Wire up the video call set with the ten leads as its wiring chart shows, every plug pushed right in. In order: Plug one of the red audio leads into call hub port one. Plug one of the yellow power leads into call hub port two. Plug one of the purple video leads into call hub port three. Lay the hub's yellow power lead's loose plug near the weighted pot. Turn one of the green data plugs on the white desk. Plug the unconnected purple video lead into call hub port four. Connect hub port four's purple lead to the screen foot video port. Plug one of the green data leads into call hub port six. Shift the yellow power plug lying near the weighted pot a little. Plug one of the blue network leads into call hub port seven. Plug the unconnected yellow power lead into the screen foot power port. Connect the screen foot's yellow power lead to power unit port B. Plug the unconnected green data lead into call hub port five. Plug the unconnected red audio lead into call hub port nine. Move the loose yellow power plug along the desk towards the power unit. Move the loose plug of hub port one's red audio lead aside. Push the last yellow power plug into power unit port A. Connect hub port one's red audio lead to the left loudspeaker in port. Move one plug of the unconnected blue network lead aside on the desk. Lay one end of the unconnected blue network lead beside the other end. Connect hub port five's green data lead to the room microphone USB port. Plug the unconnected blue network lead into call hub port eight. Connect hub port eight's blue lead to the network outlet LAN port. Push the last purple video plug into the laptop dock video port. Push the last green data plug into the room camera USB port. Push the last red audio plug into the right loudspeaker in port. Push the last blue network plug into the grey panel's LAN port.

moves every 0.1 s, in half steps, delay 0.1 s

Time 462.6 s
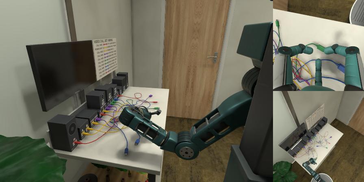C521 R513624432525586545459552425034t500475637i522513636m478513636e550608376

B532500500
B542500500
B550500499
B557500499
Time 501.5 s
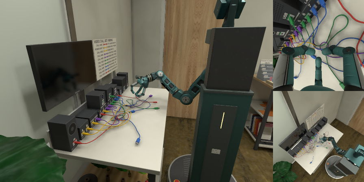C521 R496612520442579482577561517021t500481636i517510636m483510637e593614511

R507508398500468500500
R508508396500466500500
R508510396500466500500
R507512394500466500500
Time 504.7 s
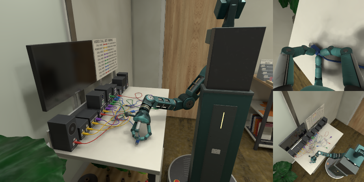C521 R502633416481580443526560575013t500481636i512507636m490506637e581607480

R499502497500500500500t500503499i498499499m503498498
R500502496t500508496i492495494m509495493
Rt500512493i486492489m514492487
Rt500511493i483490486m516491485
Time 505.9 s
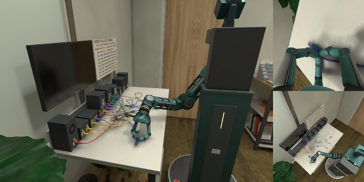C521 R502634415481580443526560575002t500492632i509505636m492504637e581607480

Rt500491504i507504501m492505501
R499502502t500498501i506504502m493504501
Ri505503502m494503501
hold
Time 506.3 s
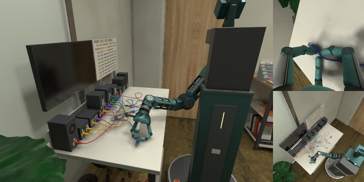C521 R502633415481580443526560575019t500481637i515508636m485509636e581607480

R501504503
R502504505t500504499i500500501m499500501
Rt500506500i497498501m503498501
Rt500505500i496498500
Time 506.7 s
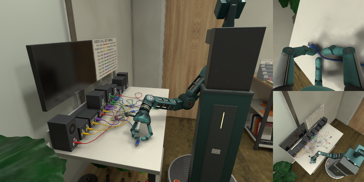C521 R502633416481580443526560575020t500484636i516509636m483510636e581607480

Rt500504500i495497500m504498500
Rt500504500i495497500m504498500
Rt500504500i496497500m504498500
Rt500504500i495497500m504498500
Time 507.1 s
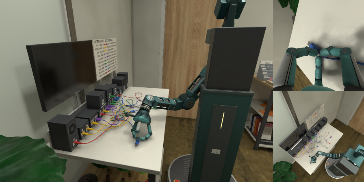C521 R502633416481580443526560575008t500490637i511506637m487507636e581607480

Rt500505500i495497500m504498500
Rt500505500i495497500m504498500
Rt500499500i499500499m504498500
Rm505497500
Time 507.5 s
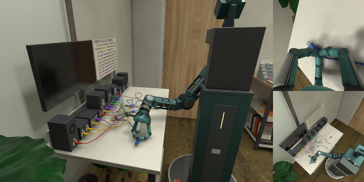C521 R502633416481580443526561575000t500494637i508505639m491505637e581607480

Rt500503498i494497496m503498498
Rt500506497i493496495m504498496
hold
hold
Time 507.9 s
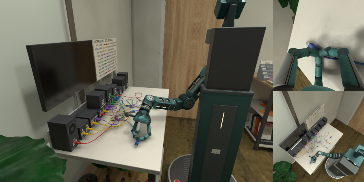C521 R502634416481580443526560575000t500493637i508504637m492504637e581607480

hold
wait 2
R500496500
R499490497
R496480494500498500500t500500498i497498497m501500498
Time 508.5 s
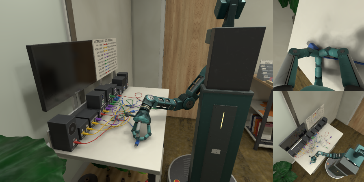C521 R502633416481580443526560575000t500494637i507504637m492504637e581607480

R496474491500496500500t500493499i504502498m495503499
R495474488500496500500t500488500i508505499m492505500
R496480487500496500500t500489501i509505500
R497490492
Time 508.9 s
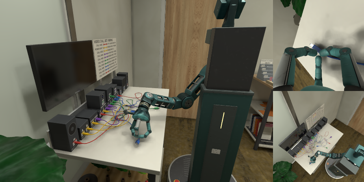C521 R501628414482580442524560576013t500485636i512507636m487508636e578605479

R499496497t500498500
hold
hold
hold
R500502500500494500500
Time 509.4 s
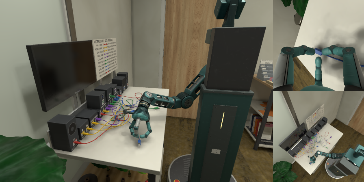C521 R501627413483580442523560576021t500481636i517510636m484509636e577604478

R503504499500486500500
R503506499500478500500
R503508499500470500500
R503508499500468500500
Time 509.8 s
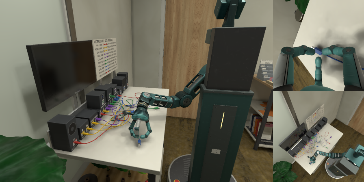C521 R502628413489580441516560578021t500481636i517510636m484509636e574601478

R504508500500470500500
R504512500500476500500
R503516499500482500500
R502516501
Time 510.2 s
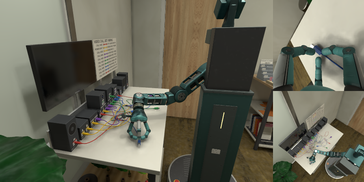C521 R503631413501580440498560580021t500481636i517510636m484509636e566592478

R500512500t500503500i498499500m502499500
R500508500t500506500i496498500m504498500
R500504500i496498500m504498500
Rt500504500i496498500m504498500
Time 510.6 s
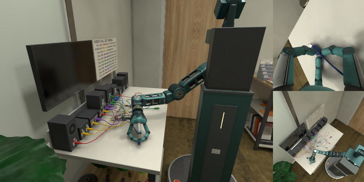C521 R503633413504580440495561579017t500484636i515509636m486508636e563589477

R501504498t500499500i496498500m504497500
Ri496498500m504497500
Rt500499500i499500500m501500500
Rt500504498i496498497m504498497
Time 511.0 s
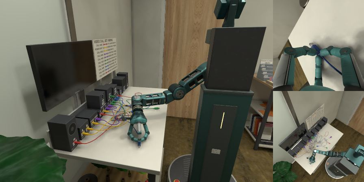C521 R503633413504580440495561579011t500484637i511506637m490506637e563589477

Rm504498496
Rt500505498
Ri496497497
Rm504497497
R502504496t500502500i496497497
hold
R501504498
hold
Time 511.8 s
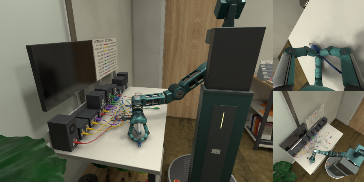C521 R503633412504580440495561579008t500487635i511506636m490506637e563589477

hold
R501502498t500501500i498499498m502499498
Rt500500499i499500500m501500500
R501498498t500499500i501501500m499501500
R501496498t500498500i502501500m498501500
Rt500497500i503502500m497502500
R500496500t500495500i504503500m495503500
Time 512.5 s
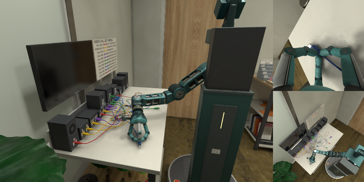C521 R503633412504580440495560580010t500486635i512507636m489506637e564589477

Rt500497501
hold
Rt500499501
hold
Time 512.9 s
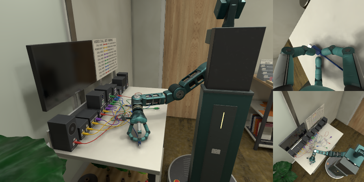C521 R503632412504580440495560580020t500482636i516509636m484509637e564589477

R500500500500498500500
R499502502500492500500
R498502504499486502500
R499502502500488500500
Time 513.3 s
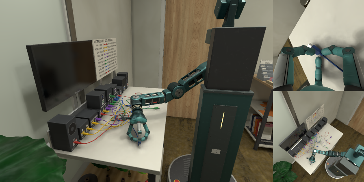C521 R503633412506580440492560579020t500481636i516509636m484509637e562586477

R500504500
hold
R502502501
hold
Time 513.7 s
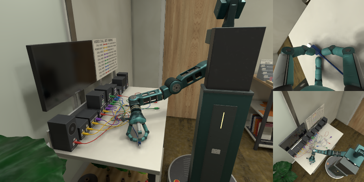C521 R503633413509580440489560579020t500481636i516509636m484509636e557578476

Rt500505500i496498500m504498500
R500504500
Rt500505500i496498500m504497500
Rt500499500i496498500m504497500
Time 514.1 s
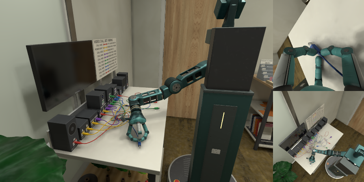C521 R503633413509580440489560579013t500485636i513507636m487507637e557577476

Rt500498500i496498500m504497500
Ri496498500m504497500
Ri496498500m500500499
Rt500502499i497498498m503498498
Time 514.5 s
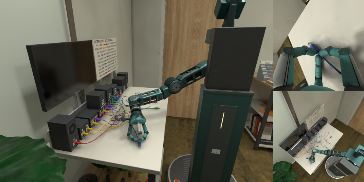C521 R503633413509580440489560579009t500483636i509505637m491505637e557577476

Rt500504498i495497496m506497496
Rt500505498i494497495m507496496
Ri493496495m507496495
Rt500504498i493496494m508495494
Rt500505498i492495493m509495493
Ri491495493m510494493
Rt500505498i490494492m510494492
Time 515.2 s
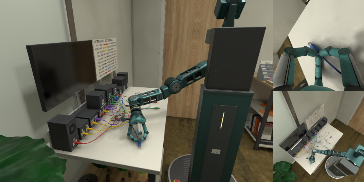C521 R503633413509580440489560579006t500487634i509505637m491505637e557577476

Rm511494491
Rt500505499i489493491m512493491
Rt500503499i488493490m513493490
Rt500503499i487492489m514492489
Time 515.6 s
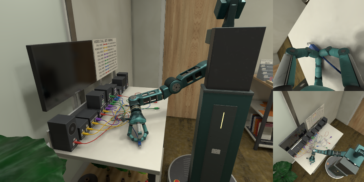C521 R503633413509580440489560579002t500492632i509505637m491505637e557577476

Rt500503499i486492489m515492489
Rt500503499i485491488m515491488
R501496498t500504498i484491487m516491487
R501488498t500505497i483490486m517490486
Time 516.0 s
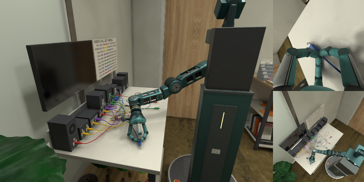C521 R503633413509580440489560579001t500493632i509505637m492505637e557577476

R501472503499502502500t500503498i485491488m516491488
R501458507499504502500m515491488
R504456522500510500500t500504498i484491487m516491487
R506466541500518500500t500503498i485491488m516491488
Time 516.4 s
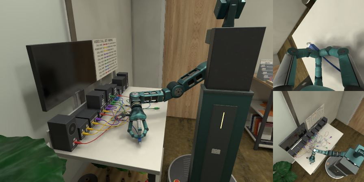C521 R503627414506580440490560579001t500493633i508505638m492505638e561585477

R510478559498526499500t500504498i484491487m516491487
R513482576498536499500t500506497i482490485m518490485
R514484590500544500500t500507495i481489482m520489482
R516484596500546500500t500507494i480488481m521488481
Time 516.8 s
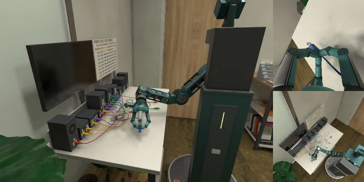C521 R505622428493580440509560579000t500494633i508505638m492505638e572601485

R516486596500544500500t500507494
R514486597500544500500
R512486596500546500500
R514488592500544500500
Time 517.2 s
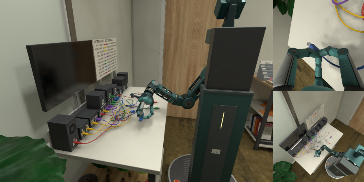C521 R508619450473580446536560571000t500494633i508505638m492505638e587613493

R512488591500542500500
R506490593500540500500
R501492595500540500500
R498494596501538498500
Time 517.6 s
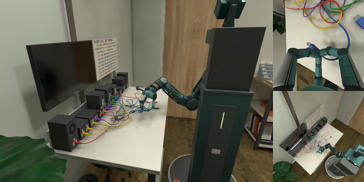C521 R510616471457579457556561556000t500494633i508505638m492505638e597618498

R495494594503536499500
R494496596502536501500
R494496596500536500500
R494494596500536500500
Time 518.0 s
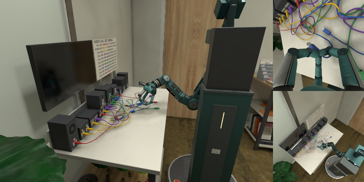C521 R509615492447580470570561538000t500494633i508505638m492505638e602620502

R494496596503536499500
R492498590503534499500
R489498584502532501500
R486500576500530500500
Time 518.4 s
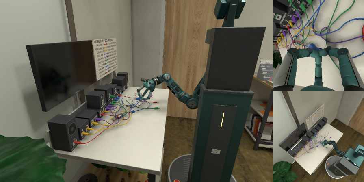C521 R507614513442580485578560519000t500494633i508505638m492505638e603620505

R482502570500528500500
R481504564502526501500
R481504564503526499500
R482504562501526498500
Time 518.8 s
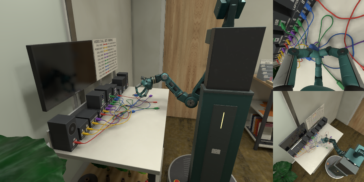C521 R503615529440580497580560502000t500494633i508505638m492505638e601619508

R482504562500526500500
R482504562502524501500
R481506560502522501500
R481506555502518501500
